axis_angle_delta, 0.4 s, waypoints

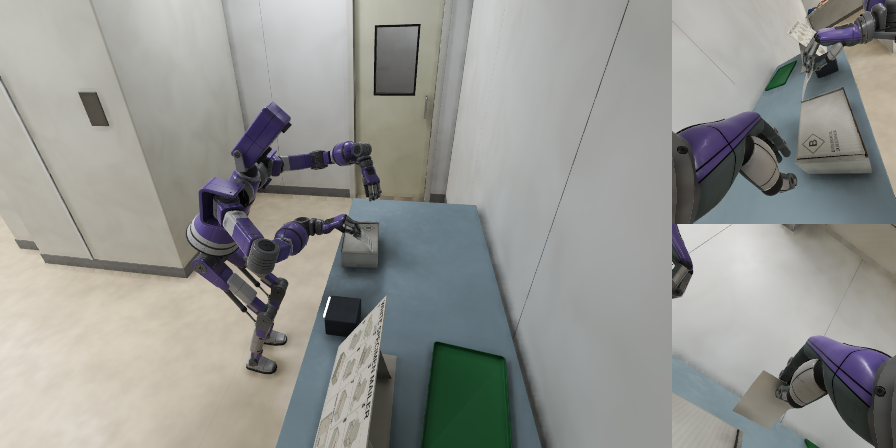R 570 -101 186, 83 5 -56, 56 3 83, 0, tips 15 43 123, 21 53 125, 4 54 125, -12 50 120. L 590 190 193, 3 -4 -100, -53 85 -5, 26, tips 15 -26 124, 21 -67 126, 4 -67 125, -13 -68 121. Base. Camera 738 -1290 995, -18 82 -54, 98 18 -4

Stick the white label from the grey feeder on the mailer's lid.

right position: -0.3 9.6 -0.1; rotation: -0.44 -0.72 0.54 0.1; thumb: 0.2 0.8 -0.3; index: 0.0 -0.7 -0.3; middle: 0.0 -0.4 -0.2; ring: 0.0 0.0 0.0
left position: 0.0 0.0 0.0; rotation: -0.99 -0.13 -0.05 0.1; gripper: 2.6; thumb: 0.0 0.0 0.0; index: 0.0 0.0 0.0; middle: 0.0 0.1 -0.1; ring: 0.0 0.0 0.0
base: 0.0 0.0 0.0
